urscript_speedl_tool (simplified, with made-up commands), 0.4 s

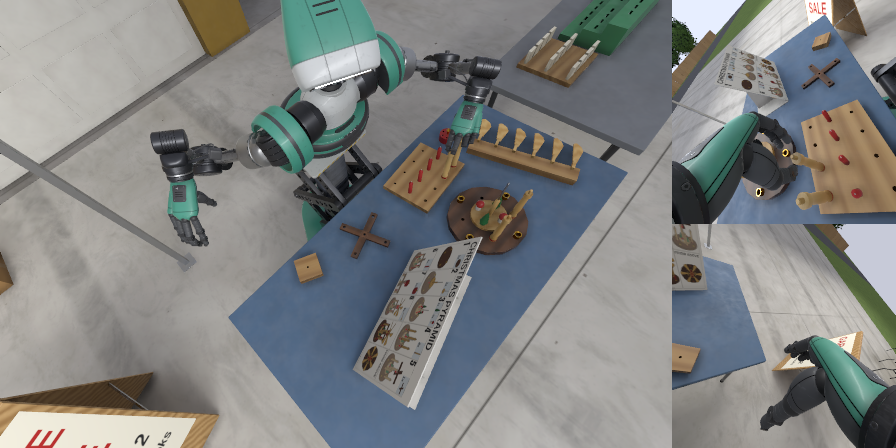R -432 670 381, 0 100 0, -5 0 -100, 96, tips 15 -12 123, 21 106 124, 4 106 125, -13 107 122, -28 104 102. L 272 787 675, 0 100 0, 43 0 90, 33, tips 15 -22 124, 24 -71 126, 6 -71 125, -10 -41 66, -21 -39 59. Base. Camera 1744, -12 88 46, 99 13 0

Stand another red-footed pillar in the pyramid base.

right: speedl(in_tool([0.000, 0.000, 0.000, 0.00, 0.00, 0.00]), a=5)
right: rq_move(0)
right: set_thumb([0.000, 0.000, 0.000])
right: set_index([0.000, 0.000, 0.000])
right: set_middle([0.000, 0.000, 0.000])
right: set_ring([0.000, 0.000, 0.000])
right: set_little([0.000, 0.000, 0.000])
left: speedl(in_tool([-0.002, -0.002, 0.068, 0.02, 0.01, 0.00]), a=5)
left: rq_move(209)
left: set_thumb([0.000, -0.009, 0.000])
left: set_index([0.000, 0.015, 0.000])
left: set_middle([0.000, 0.012, 0.000])
left: set_ring([0.000, 0.000, 0.000])
left: set_little([0.000, 0.000, 0.000])
set_base([0.000, 0.000, 0.000])
